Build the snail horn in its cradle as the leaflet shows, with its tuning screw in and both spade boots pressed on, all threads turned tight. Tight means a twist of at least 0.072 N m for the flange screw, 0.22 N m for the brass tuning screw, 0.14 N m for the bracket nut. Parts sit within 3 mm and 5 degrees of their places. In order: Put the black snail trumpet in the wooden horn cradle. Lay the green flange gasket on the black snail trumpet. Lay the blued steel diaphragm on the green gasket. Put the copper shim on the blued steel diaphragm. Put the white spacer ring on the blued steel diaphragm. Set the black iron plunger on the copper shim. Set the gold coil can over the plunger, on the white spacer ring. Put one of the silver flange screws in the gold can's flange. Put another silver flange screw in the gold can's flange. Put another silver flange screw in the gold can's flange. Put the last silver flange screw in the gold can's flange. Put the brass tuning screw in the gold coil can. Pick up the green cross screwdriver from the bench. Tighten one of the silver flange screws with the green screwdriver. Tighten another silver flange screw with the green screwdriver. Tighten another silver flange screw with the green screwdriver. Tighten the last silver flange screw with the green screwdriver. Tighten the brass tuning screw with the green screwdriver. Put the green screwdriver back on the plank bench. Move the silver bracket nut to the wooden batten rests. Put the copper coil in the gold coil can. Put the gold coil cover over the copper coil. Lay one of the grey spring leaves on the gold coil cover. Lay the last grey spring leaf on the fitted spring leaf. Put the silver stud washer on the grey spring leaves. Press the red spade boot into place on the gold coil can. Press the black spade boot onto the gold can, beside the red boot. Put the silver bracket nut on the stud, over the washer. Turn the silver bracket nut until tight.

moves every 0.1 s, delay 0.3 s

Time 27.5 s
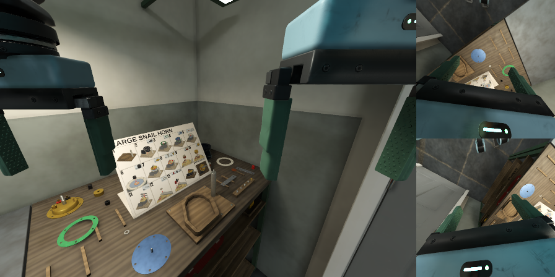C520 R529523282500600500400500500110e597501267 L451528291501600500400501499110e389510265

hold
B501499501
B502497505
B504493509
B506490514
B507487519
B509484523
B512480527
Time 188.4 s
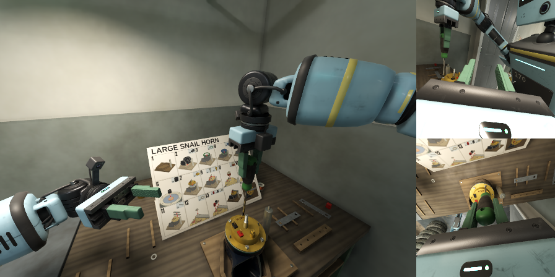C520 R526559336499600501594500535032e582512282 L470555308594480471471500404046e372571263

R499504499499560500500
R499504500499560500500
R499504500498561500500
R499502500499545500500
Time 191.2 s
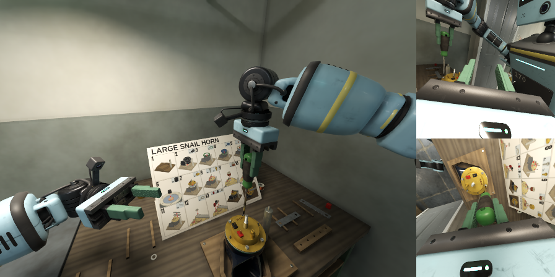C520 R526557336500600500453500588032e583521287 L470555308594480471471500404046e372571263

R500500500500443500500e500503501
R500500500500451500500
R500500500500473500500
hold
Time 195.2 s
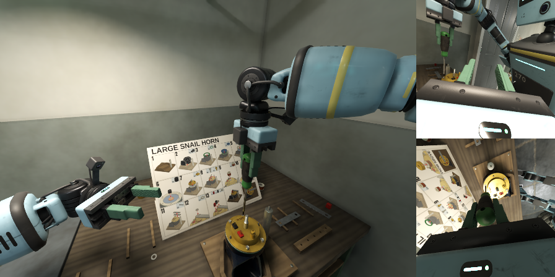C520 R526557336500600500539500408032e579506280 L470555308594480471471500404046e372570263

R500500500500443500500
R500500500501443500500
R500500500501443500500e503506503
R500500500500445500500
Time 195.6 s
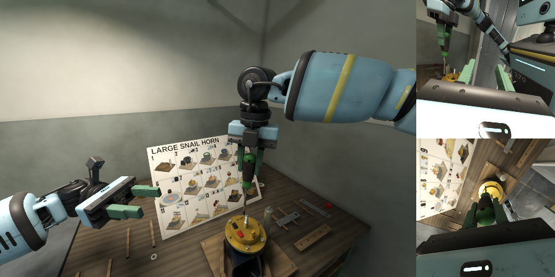C520 R526557336500600499595500469032e581511282 L470555308594480471471500404046e372570263

R500499500500446500500e501504502
R501500500500446500500
R500500500500445500500
R500500500500444500500e501506503
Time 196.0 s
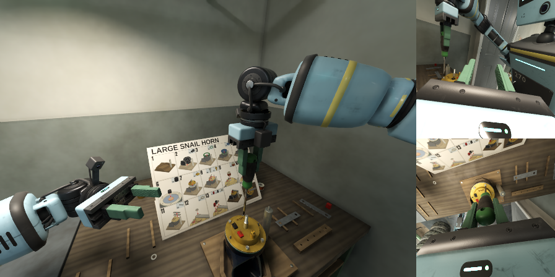C520 R526557336500600500587500550032e582515284 L470555308594480471471500404046e372570263

R500500500500443500500
R500499500501443500500
R500500500500443500500
R500500500500443500500
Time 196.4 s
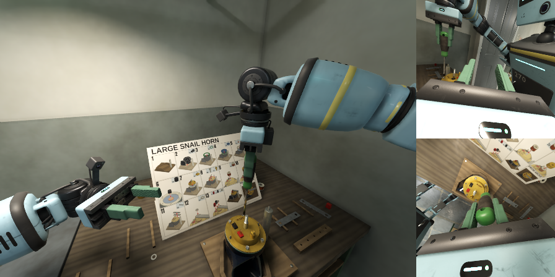C520 R526557336500600500522500598032e582518286 L470555308594480471471500404046e372571263

R499500500500443500500e499505502
R500500500501443499500
R500499500501443500500
R500500500500442500500
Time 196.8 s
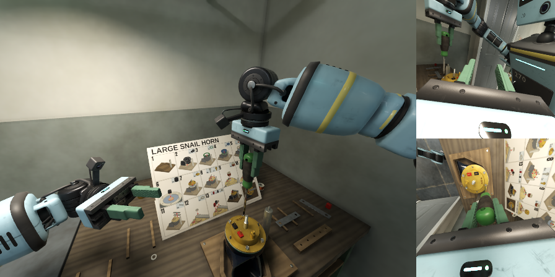C520 R526557336500600500441500581032e583522287 L470555309594480471471500404046e372571263

R500501500500443499500e499504502
R499500500500456499500
R499499500500478500500
R500500500500494500500
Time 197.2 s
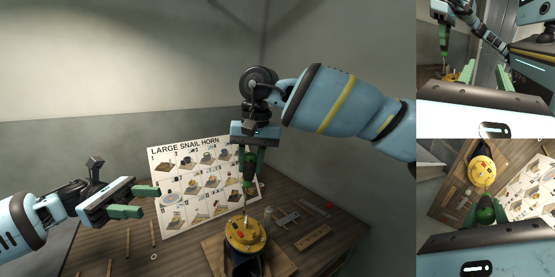C520 R526557336500600500400500508032e583524288 L470555308594480471471500404046e372570263

hold
hold
hold
R500501499
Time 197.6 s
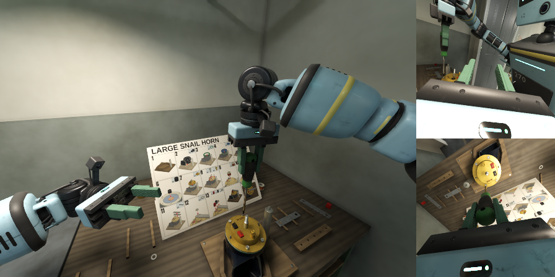C520 R526557336500600500403500478032e582525289 L470555308594480471471500404046e372570263

R500502499e502497498
R500505499e503496497
R500507500500503501500e503496498
R500506500500517501500e502497499
R500503500499533500500e500496498
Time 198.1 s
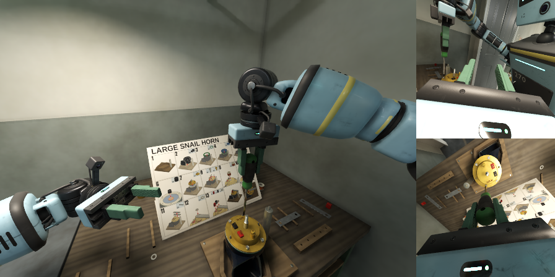C520 R526558336500600500402500478032e583524288 L470555308594480471471500404046e372570263

R500503500499546500500
R500503500499555500500
R500503500499560500500
R500503500499561500500e500492496
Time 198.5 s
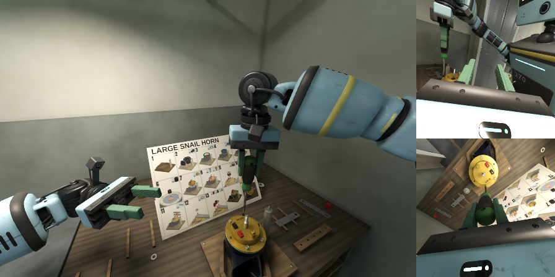C520 R526559336500600500401500512032e584522287 L470555308594480471471500404046e372570263

R500503500500560500500
R500503500500559500500
R501503500499557500500
R501503500499554500500
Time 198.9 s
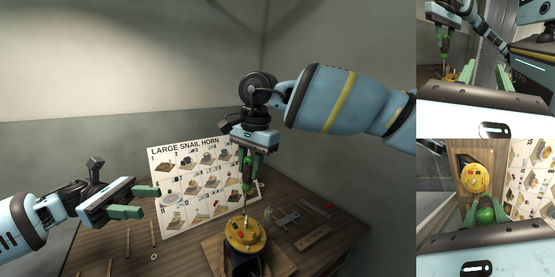C520 R526559336499600500446499584032e584520286 L470555309594480471471500404046e372571263

R500503500499555500500
R500503500499558499500
R500503500499560499500
R500503500499560500500e496490495
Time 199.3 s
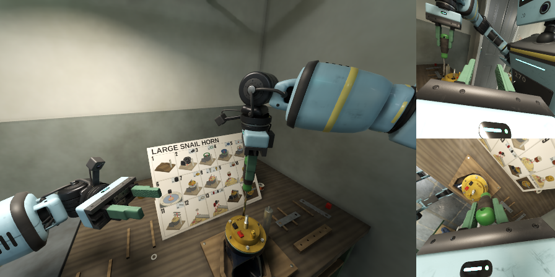C520 R526559336499600501526499597032e584517285 L470555309594479471471500404046e372571263

R500503499499560500500
R500503499499560500500
R500503499499560500500
R500503500498561500500e493489495
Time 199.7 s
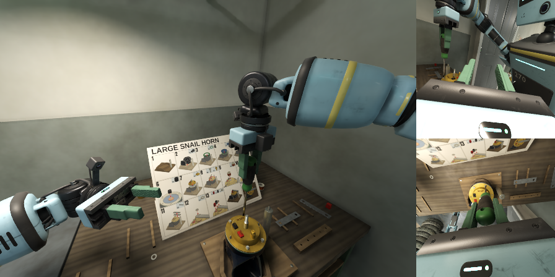C520 R526559336500600501591500541032e582513283 L470555308594479471471500404046e372570263

R500504500498560500500
R499504499499560500500
R499504499499561500500
R499504499498560500500
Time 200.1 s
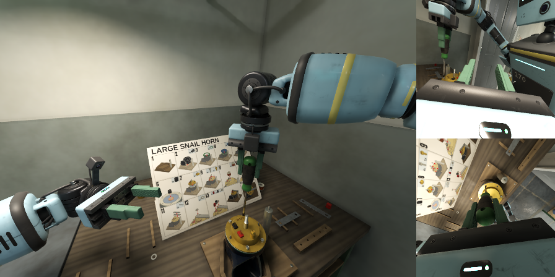C520 R526559336500600501584500445032e580507280 L470555309594480471471500404046e372571263

R499502500498540500500
R500499499499512500500
R500496499
R500493499499497500500e502504502
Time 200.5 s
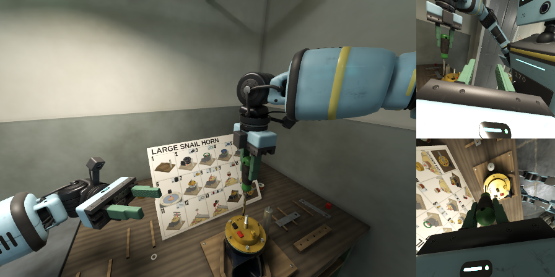C520 R526559336500600501524500403032e578504278 L470555309594480471471500404046e372571263

R500494500499482500500
R500498501500460500500
R500500500501447500500
R500500500501444500500
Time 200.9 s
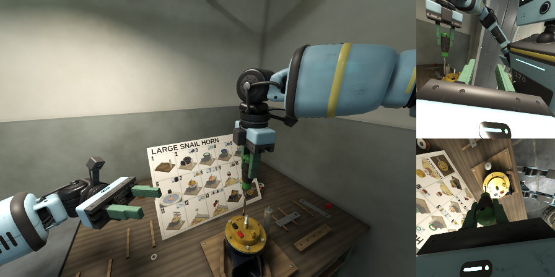C520 R526557336500600499525499403032e577504278 L470555308594480471471500404046e372571263

R500500500500443500500
R500500500500443500500e504509504
R500500500500443500500
R500500500500443500500
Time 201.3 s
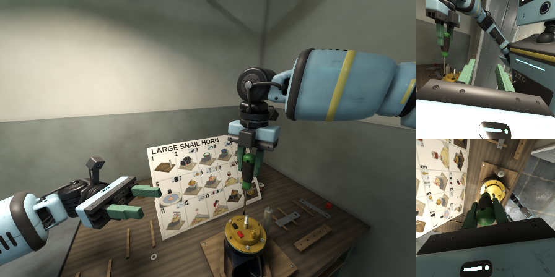C520 R526557336500600500586500449032e580509281 L470555308594480471471500404046e372571263

R500500500500443500500
R500500500500443500500e503507503
R500500500501443500500
R500500500501443500500
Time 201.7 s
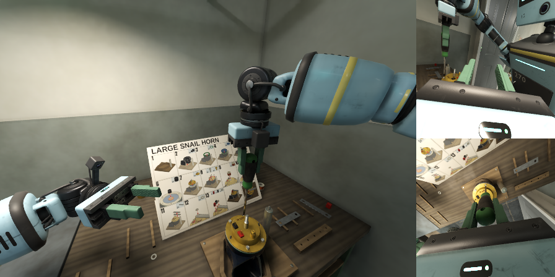C520 R526557336500600500595500531032e581513283 L470555308594480471471500404046e372570263

R500500500500443500500
R500499500500443500500
R500500500500443499500e501506502
R500500500500443499500
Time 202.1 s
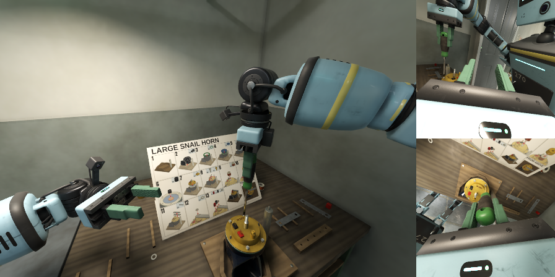C520 R526557336500600501539499592032e583517285 L470555308594480471471500404046e372570263

R500500500500443500500
R500500500500443500500
R500500500500443500500e500505502
R499499500500442500500
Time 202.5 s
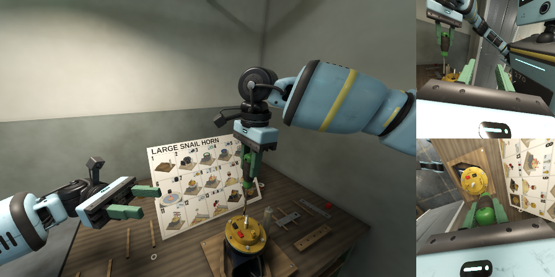C520 R526557336500600500456500590032e583520287 L470555308594480471471500404046e372570263

R500500500500443500500
R500500500501443500500
R500500500501460500500
R500500500500483499500
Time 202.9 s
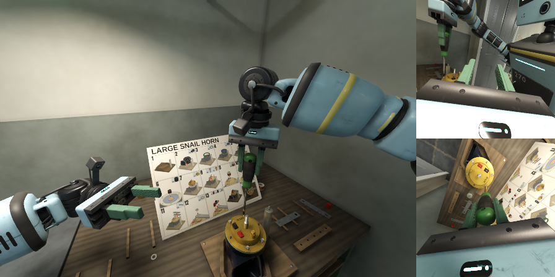C520 R526557336500600500403500525032e583523288 L470555308594479471471500404046e372571263

hold
hold
R500500499e501496498
R500502499e502494497
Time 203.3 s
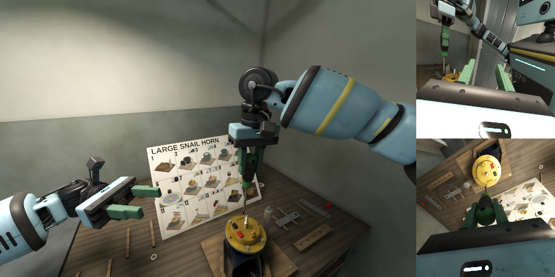C520 R526557336500600500402500478032e583525289 L470555308594480471471500404046e372570263

R500505499e503495497
R499508500500502501500e503498498
R500506500500516501500e502498499
R500503500499533500500e500496498
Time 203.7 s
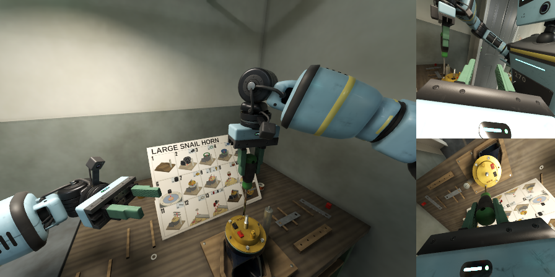C520 R526559336500600500402500478032e583524288 L470555309594480471471500404046e372571263

R500503500499547500500
R500503500499556500500
R500503500499560500500
R501503500499560500500e500492496
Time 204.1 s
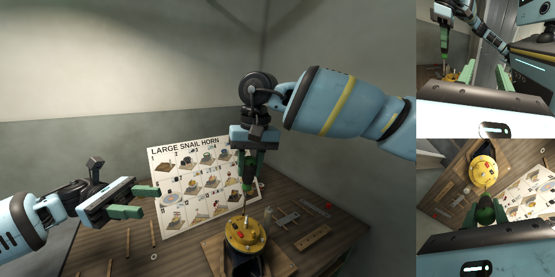C520 R526559336499600500401499511032e584522287 L470555308594480471471500404046e372570263

R501503500499561500500
R500503500499560500500
R500503500499557499500
R500503500499554499500
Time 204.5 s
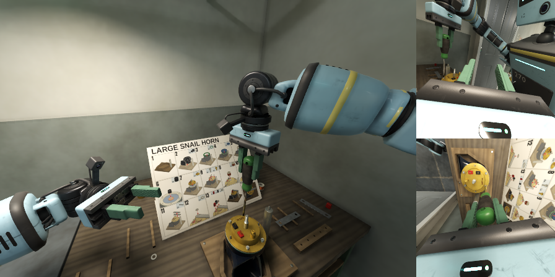C520 R526559336499600500445499584032e584519286 L470555308594479471471500404046e372570263

R501503499499555500500
R501503499499558500500
R501503499499560500500
R500503500498561499500
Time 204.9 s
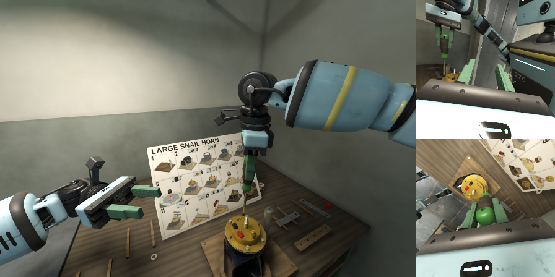C520 R526559336499600501526499597032e583516285 L470555308594479471471500404046e372570263

R500503500498561499500e493489495
R500503499498561499500
R500503499499561500500
R500503499499560500500
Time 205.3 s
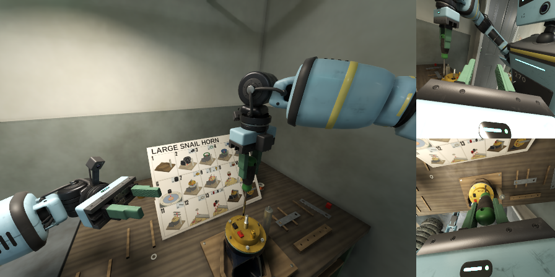C520 R526559336500600501591500541032e583513283 L470555308594480471471500404046e372570263

R500503499498560500500e492489495
R499503499498561500500
R499504499498561500500
R499504499498560500500
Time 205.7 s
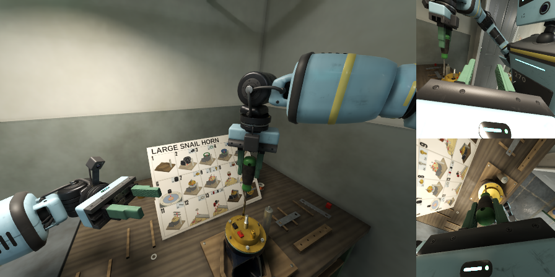C520 R526559336500600501584501445032e580507280 L470555308594480471471500404046e372570263

R500501499499540500500
R500499499499512500500
R500496499
R500493499499497500500e502504503
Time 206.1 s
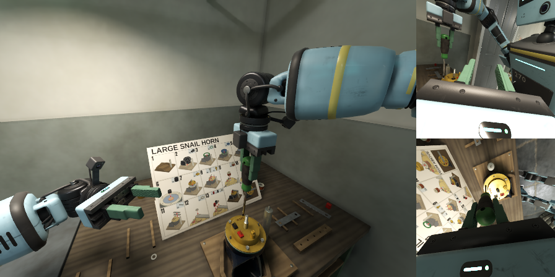C520 R526559336500600501520501402032e577503277 L470555308594479471471500404046e372571263

R500494499499482500500
R500498500500460500500
R500500501500447500500
R500500500500444500500
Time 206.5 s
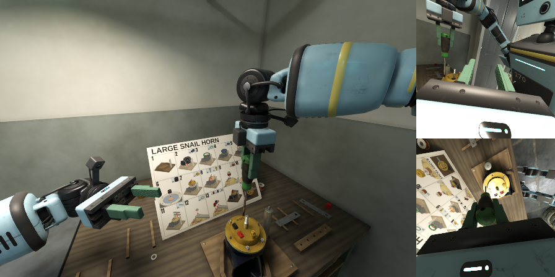C520 R526557335500600499532499405032e578505279 L470555308594480471471500404046e372571263

R500500500500444500500
R500500500501443500500
R500500500501443500500e504508504
R500499500500443500500
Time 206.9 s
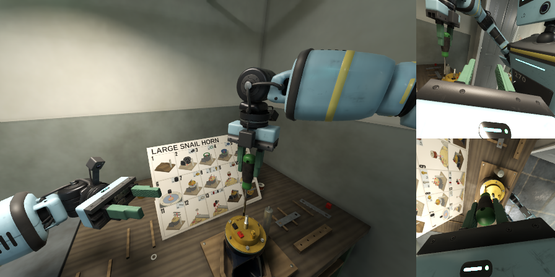C520 R526557335501600499586499449032e580509281 L470555308594480471471500404046e372571263

R500499500500443500500
R500500500500443500500e503508504
R500501500500443500500
R500500500500443500500
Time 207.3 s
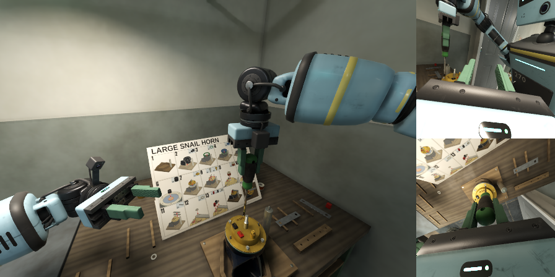C520 R526557335500600500595500532032e581513283 L470555308594480471471500404046e372570263

R500500500500443500500
R500500501500443500500e500506503
R500500500500443500500
R500499500501443500500
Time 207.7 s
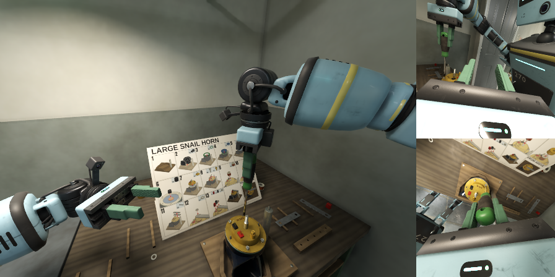C520 R526557335500600500528500596032e583518285 L470555308594480471471500404046e372570263

R500500500501442500500
R500500500500443499500
R500500500500443499500e499504502
R500500500500443500500
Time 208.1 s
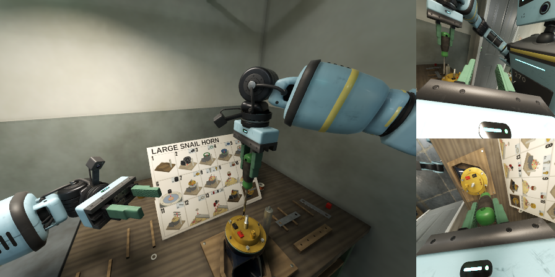C520 R526557336500600501456499590032e583520286 L470555308594479471471500404046e372570263

R500500500500443500500
R500500500500444500500
R499499500500460500500
R499500500500483500500
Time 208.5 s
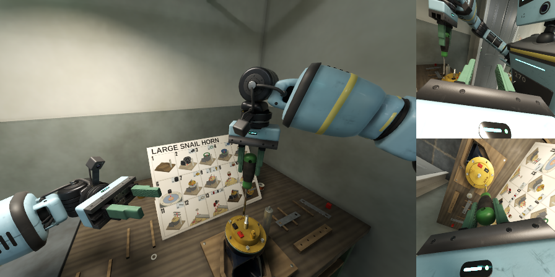C520 R526557336500600500403500525032e583523288 L470555308594480471471500404046e372570263

hold
hold
Re501494497
R501501499
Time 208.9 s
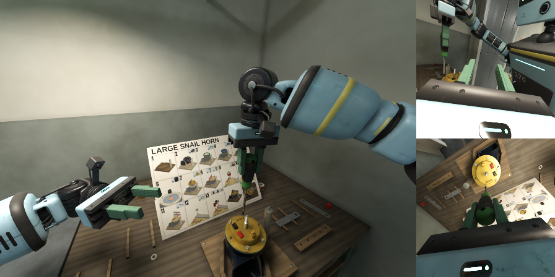C520 R526557336499600500402499479032e583525289 L470555308594479471471500404046e372570263

R500505499501499500500e503496498
R500509500500502499500e502498498
R500506500500516500500e501498499
R500503500500533500500e500495498
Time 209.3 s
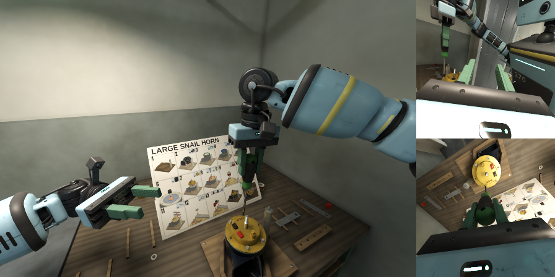C520 R526558335499600500402499479032e583524288 L470555308594479471471500404046e372571263

R500503500499547500500
R500503500499556500500
R500503500499560500500
R501503500499561500500e499491496
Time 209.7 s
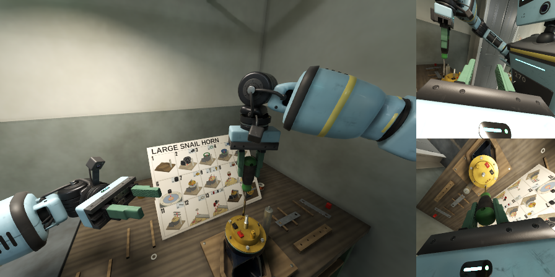C520 R526559335500600501401500511032e584522287 L470555308594479471471500404046e372571263

R501503500499561500500
R501503499499559499500
R500503499499557499500
R501503499499554500500
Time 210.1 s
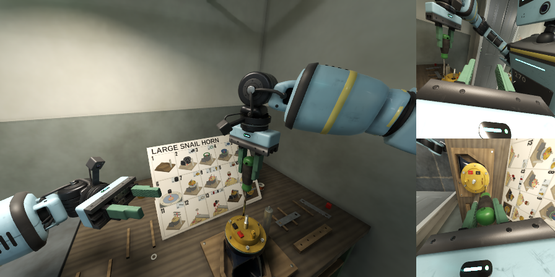C520 R526559336499600501445499584032e584519286 L470555308594479471471500404046e372571263

R501503499498544500500
R500500500500485500500
R500500500500468499500
hold
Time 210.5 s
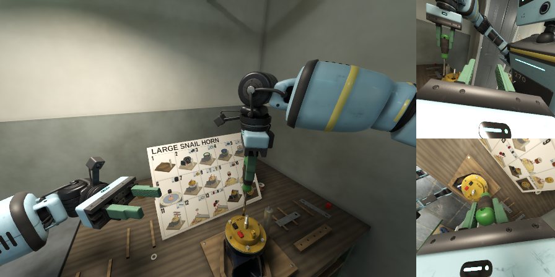C520 R526559336499600501528499596032e583515284 L470555308594479471471500404046e372571263

hold
hold
R500500500500505499500
R500500500500511499500e498495498
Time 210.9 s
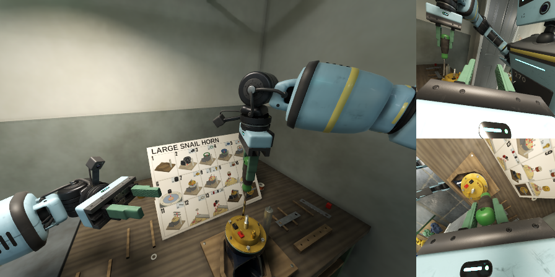C520 R526559335499600501501499600032e584517285 L470555308594479471471500404046e372570263

R500500500500513499500
R500500500500512500500
R501500500500507500500
hold
R500500500500501500500
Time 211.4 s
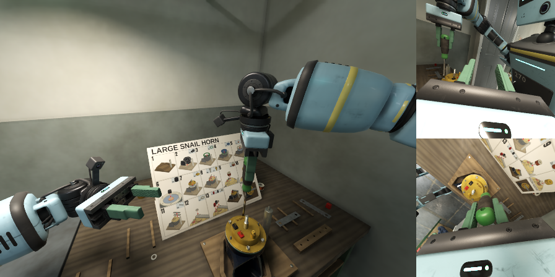C520 R526560336500600501513499599032e583516284 L470555309594480471471500404046e372571263

hold
R500500500500500500500
R500500500500497500500
R500500500500493500500
R500498500
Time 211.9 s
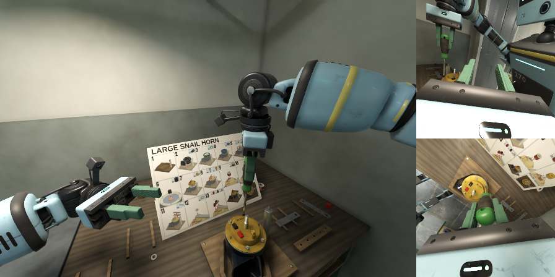C520 R526560336500600501520499598032e583516284 L470555309594479471471500404046e372571263

R500496500500498500500
R500493500
R500493500
R500495500
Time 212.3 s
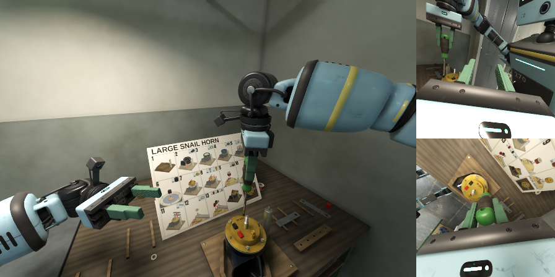C520 R526559335500600501513499599032e583516284 L470555309594479471471500404046e372571263

hold
hold
hold
R498492499500489500500
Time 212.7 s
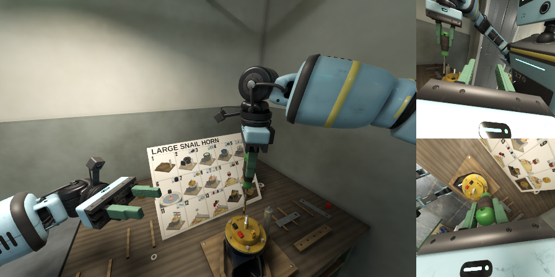C520 R526557336500600501513499599032e583515284 L470555309594479471471500404046e372571263

R496484498500476500500
R492478496500465500500
R487476493500458499500e486493499
R482477488500453499500e484492499
R480480483500452499500e488495499
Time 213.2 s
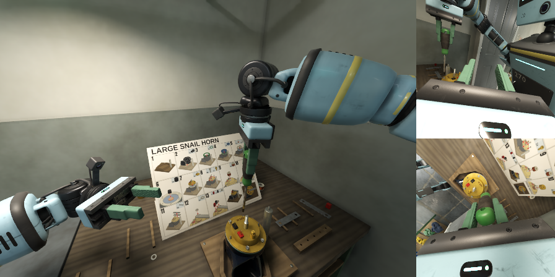C520 R525553335499600501496499600032e582515284 L470555308594480471471500404046e372571263

R484487477500451500500e496498500
R490493473500451500500e506500498
R500501472500451500500e516505499
R509507472500451500500e523509500
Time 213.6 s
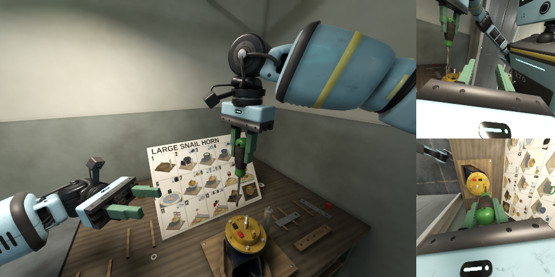C520 R518544330500600501434499575032e576512284 L470555308594479471471500404046e372571263

R515515476500451499500e527516501
R517520482500452499500e526514499
R513523488499457499500e521509497
R508523493499464500500e515510499
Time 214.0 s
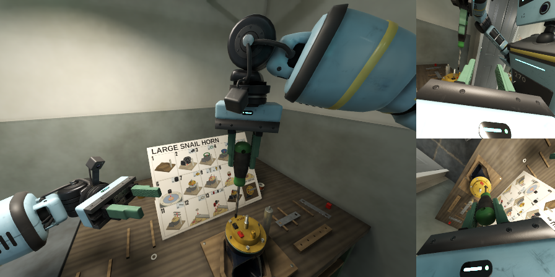C520 R517543318499600501401499511032e582514284 L470555308594479471471500404046e372570263

R504519497500478500500
R501512500
R500505500
hold
